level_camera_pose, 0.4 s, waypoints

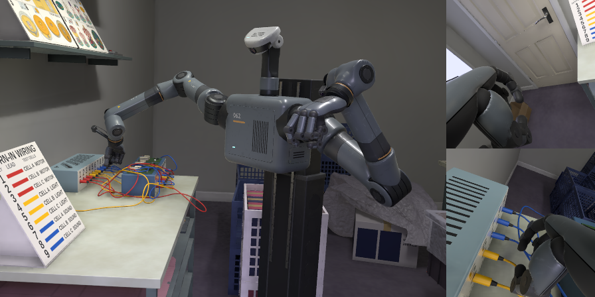R -488 423 2023, -30 95 -4, 21 10 97, 11, tips 16 27 107, 26 66 109, 6 44 70, -13 40 64. L 191 160 1060, -17 98 -11, 80 20 56, 10, tips 18 -28 107, 26 -65 109, 6 -44 75, -13 -40 67. Base. Camera 1307, 1 16 99, 100 -4 0
R378606756470595496521510597011t500500500i500500500m500500500r500500500 L548540515483598489580520556010t500500500i500500500m500500500r500500500 B500500500

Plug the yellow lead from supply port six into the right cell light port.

R380605756471596496521510597011m500500505r500500503 L548540515484598489580520556010t500500499i500499500r500499500
